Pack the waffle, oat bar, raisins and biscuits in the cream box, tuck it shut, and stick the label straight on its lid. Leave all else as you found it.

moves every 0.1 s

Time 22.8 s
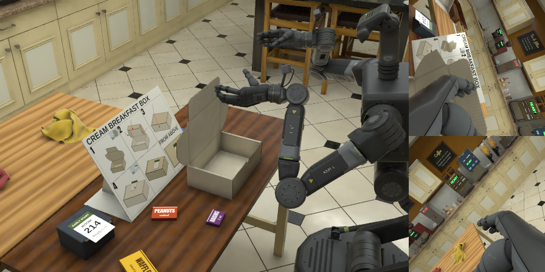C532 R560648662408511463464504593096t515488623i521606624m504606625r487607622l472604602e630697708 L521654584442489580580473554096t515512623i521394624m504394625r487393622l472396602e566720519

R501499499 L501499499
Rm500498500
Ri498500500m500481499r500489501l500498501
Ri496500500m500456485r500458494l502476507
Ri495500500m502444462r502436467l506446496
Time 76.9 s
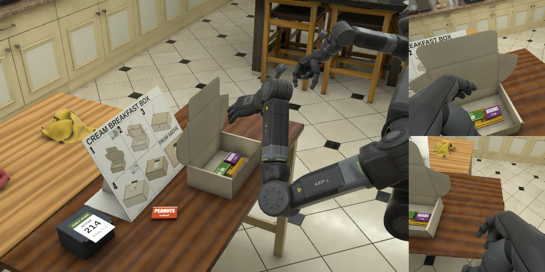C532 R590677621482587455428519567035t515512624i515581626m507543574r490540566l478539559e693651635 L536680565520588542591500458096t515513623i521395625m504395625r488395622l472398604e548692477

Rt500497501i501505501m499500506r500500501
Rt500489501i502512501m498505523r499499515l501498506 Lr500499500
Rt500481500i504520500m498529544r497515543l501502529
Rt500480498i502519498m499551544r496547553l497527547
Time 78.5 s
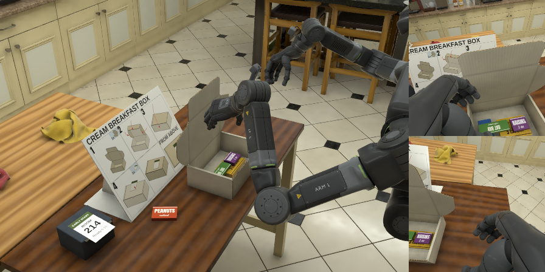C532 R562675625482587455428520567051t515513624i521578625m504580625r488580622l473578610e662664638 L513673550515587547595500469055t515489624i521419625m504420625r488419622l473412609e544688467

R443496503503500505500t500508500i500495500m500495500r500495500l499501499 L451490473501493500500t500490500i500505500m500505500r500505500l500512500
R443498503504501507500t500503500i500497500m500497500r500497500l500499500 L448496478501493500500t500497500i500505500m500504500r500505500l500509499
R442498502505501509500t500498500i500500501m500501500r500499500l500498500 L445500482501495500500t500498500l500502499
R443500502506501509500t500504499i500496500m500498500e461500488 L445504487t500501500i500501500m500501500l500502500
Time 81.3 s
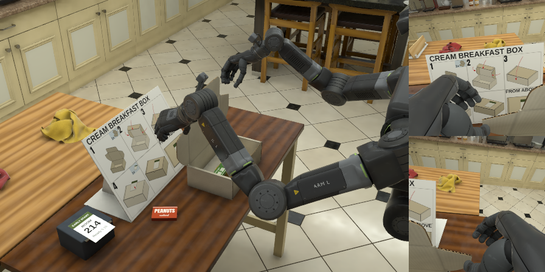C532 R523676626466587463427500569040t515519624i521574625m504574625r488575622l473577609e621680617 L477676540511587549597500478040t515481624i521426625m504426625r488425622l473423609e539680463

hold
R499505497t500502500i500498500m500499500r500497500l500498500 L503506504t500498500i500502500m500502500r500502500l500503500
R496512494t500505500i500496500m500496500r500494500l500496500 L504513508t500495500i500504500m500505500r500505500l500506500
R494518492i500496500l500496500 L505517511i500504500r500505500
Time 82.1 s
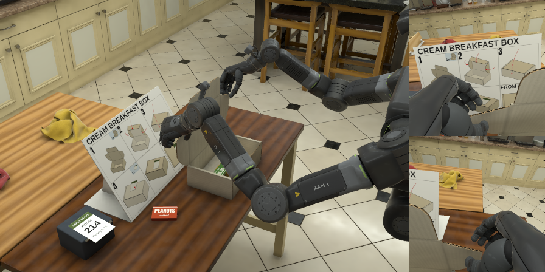C532 R519686622466587463427500569026t515526624i521567625m504567625r488564622l472568609e621684614 L478686546511587549597500477025t515474624i521433625m504435625r488434622l472433609e542684466

R498506496t500504500i500496500m500496500r500494500l500495500 L503506503t500496500i500504500m500505500r500505500l500505500
R500503497501501500500t500504500i500496500m500496500r500494500l500495500 L502502502500499500500t500496500i500504500m500505500r500505500l500505500
R500502498t500504500i500496500m500496500r500494500l500494500 L502502502t500496500i500504500m500505500r500505500l500505500
R500502498500501500500t500504500i500496500m500496500r500494500l500494500 L502503501500498500500t500496500i500504500m500505500r500505500l500505500
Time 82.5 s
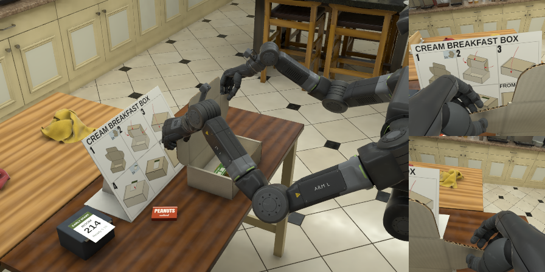C532 R519688622466587464428500569017t515531624i521562625m504563625r488557622l472562609e621686613 L479688547511587549598500478015t515470624i521438625m504441625r488440622l472439609e543686466

R500502498500501500500t500504500i500496500m500496500r500499500l500494500 L501502501t500496500i500504500m500505500r500505500l500505500
R500502498500502500500t500504500i500496500m500496500l500494500 L501502501t500496500i500504500m500505500r500505500l500505500
R500502498500503500500t500499500i500495500m500496500l500494500 L502502501500498500500t500496500i500505500m500505500r500506500l500505500
R502501497500507501500i500495500m500496500 L504501499500493500500t500501500i500505500m500505500r500500499
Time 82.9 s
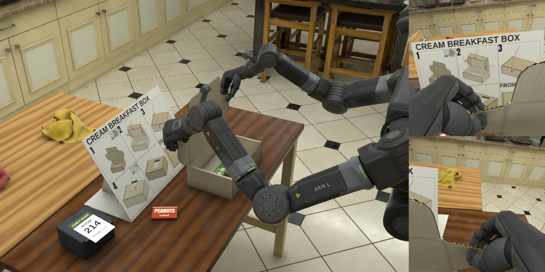C532 R518689621465587465430500571010t515533624i521557625m504558625r487558622l472555610e621686613 L479689548510587549598500481007t515467625i521443625m504447625r487445622l472446609e543686466

R504500496500511501500i500495500m500496500 L506500498500488500500i500505500r500499499
R507500495500516500500i500495500m500496500 L508500498500483500500i500505500
R509499493500519499500i500495500m500495500 L510499497500481500500t500494499i500501499r500501500l501503500
R509499491499520499500t500502500i500499500m500501500r500498499l501499500 L512499497500480499500t501487497i500503498m500502499e504506506
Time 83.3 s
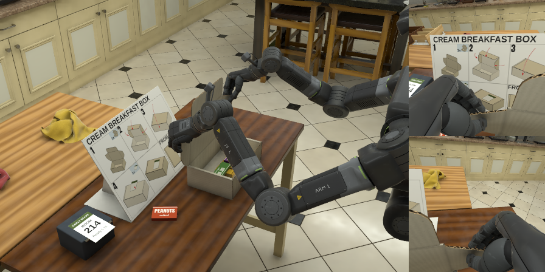C532 R520689620458587474447500585007t515531624i521552626m504553625r487558622l472553609e622689611 L481689547499587550600500503005t514468624i521448625m504448626r487442622l472448609e545689467

R509498490498520499500t501509498i500497498m500500499l501498500 L514499498500480498500t502481494i499505497m500504498r501503499
R508499489496520499500t501515496i500495497m500499498r500496498 L514499499500480496500t503482494m501505497r501505498
R507499488496520499500t502518494i499493497m500497498 L514499501501480496500i500505498m501507496r501506497l500501500
R507499485495519498500 L515499502502481495500t503485495m501508496
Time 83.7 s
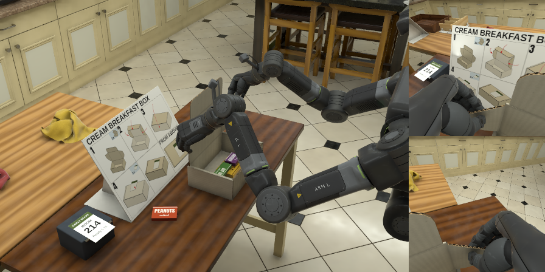C532 R523689616453586482471504596000t514536623i521548624m504554624r487559622l473551609e619692606 L486689546489586549595496530000t515464624i521451623m504447626r488443621l473450609e547691472

R506499483494518498500m500495498r501495498l500499500 L517499504502481494500
R504499481493518499500t503513496i500494498e486496489 L518499507502482493500r500503499e502495518
R501500481494517499500i500492496r501497499l500499500e487492494 L518499510503483494500i499505498r500501500e498491515
R499500480494514500500r500499500e489490497 L517500511503486495500e497490510
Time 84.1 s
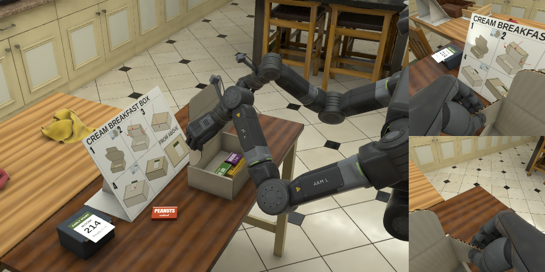C532 R525689610450586487495512599000t515538623i521551625m504553624r488555621l473550609e614691602 L492689549484586549585487551000t516463623i521449624m504449625r488446620l473450609e548690478

R497501479495510501500i499490495m501496499e491492498 L516501513504490496500e497492509
R495501479495508502500e492492499 L514501515504492497500i499508497m500504498e497492508
R494502480495506502500t501512496i499491496m500499500r500499500e492492499 L513502516504494497500i499507497e497492507
R495502483496503502500e496495500 L512502513504497498500t499487496m500502499e498495503
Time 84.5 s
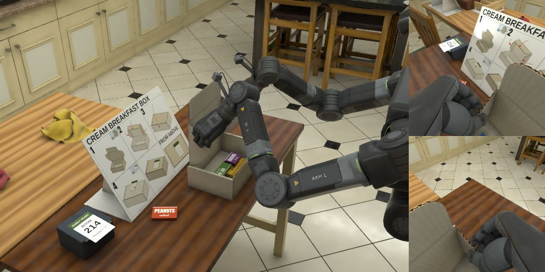C532 R523689604446583488507518598000t517536624i521553625m504550623r487555621l473550609e612688602 L496689553480584551578482560000t519463624i520445625m504450624r488446621l473450609e546687480

R497503487498501502500t498512496e500498501 L510503510504500499500e499498499
R498503491499499502500e501500501 L508503507t496488496e500501498
R497503493t496511496m500499500r500499500 L506503506
hold
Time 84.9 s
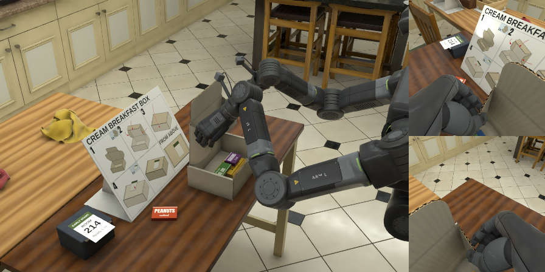C532 R523690602444582489508519598001t518537624i521555626m504550623r488554621l473550609e612687602 L497690554478582553577481561001t519462624i520443626m504449625r488446621l473450609e546687480

L504503506t494489496i500513495
hold
R500504493500497502500 L507504504502503501500
R506507490502497506500 L512507501504503504500
R513512486505496510500t495511496i499486495r500499500 L519512497506503510500
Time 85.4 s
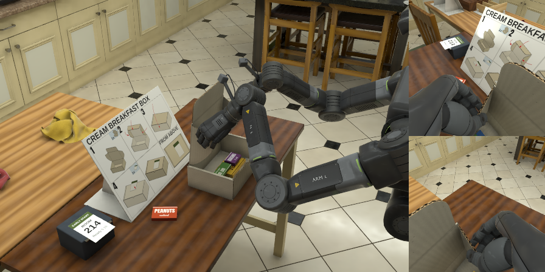C532 R525691602440580491508516598001t518537624i521555626m504550624r488554621l473550609e614689603 L499691553475580554578483561001t518462624i520443626m504449625r488446621l473450609e547688478

R518517484508496514500 L525517494508503514500t493489496i501514495
R521522482510496517500t494510496 L527522493510504518500
R520525482510496518500 L527526493510504519500e521531460
R518527484512495517500e544526504 L524527494509505520500e520526460
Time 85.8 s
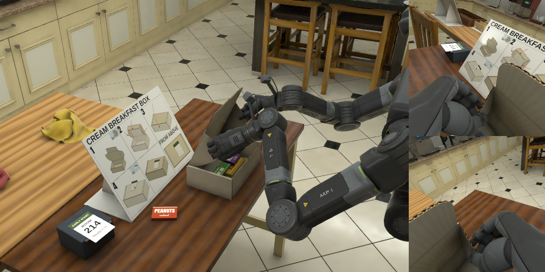C532 R533697597424565501504503600002t517536624i521556626m504549623r488553621l473550609e628701604 L507697549456565563580497559001t518462624i522442626m504450625r488446621l473450609e553700466

R516526487514495516500e542519505 L521526494506505520500e519520462
R514527490516495514500e539515504 L517526494503506520500t492490496m500502499e518516466
R513527492516495513500e535512502 L514526493502505521500e517512469
R511526494517496512500e530510502 L512526493501505522500
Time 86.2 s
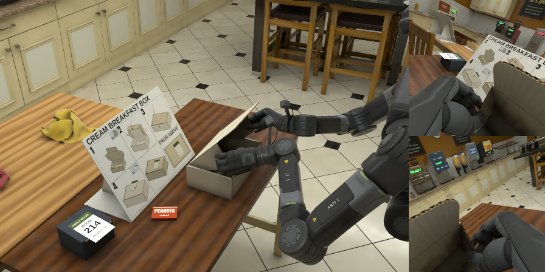C532 R539706595412547510502483598001t516536624i521555626m504549623r488553621l473550609e643707605 L512706545443548567580517557000t516462624i522443626m504450625r488446621l473450609e560706453

R510525496518496511500e525507501 L509525494500504522500
R508523498518497510500e520505500 L507522494499503520500
R506520499517497508500 L504519494498502518500
R504514499512498505500 L503513496498502513500
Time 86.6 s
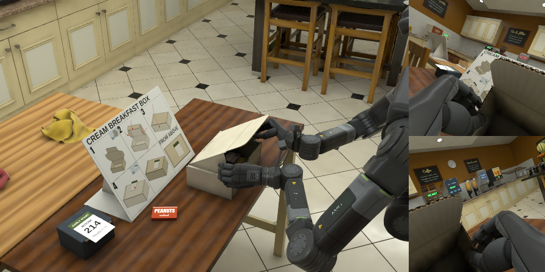C532 R542713595407532517504461592001t516536624i521554626m504549623r488553621l473550609e651710606 L513713542434532568574538555000t516462624i522444626m504451624r488446621l473450609e565709446

R502508499507498502500 L502507499498502507500
Lt495490496m500502499
hold
hold
R500499499t498505499i499493498 L501499501t497495498i499507498
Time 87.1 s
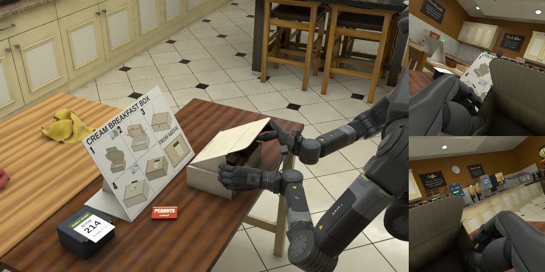C532 R542714595406530517504458591001t516536624i521554626m504549623r488553621l473550609e652710606 L514714541433530568573541554000t516463624i522444626m504452624r488446621l473450609e565709445

R499498499t501500500i500499500 L501497501t500499500i500499500m500499500
R499496499t500499500i500501500m500501500r500501500l500501500 L501496501t500501500m500498500r500499500l500499500
R499496499t500498500i500501500m500502500r500502500l500502500 L500495500t500502500i500498500m500497500r500498500l500498500
R500496499500500500500t499498500i500501499m500503500r500503500l500503500 L500496500t499503500i500499499m500497500r500497500l500497500
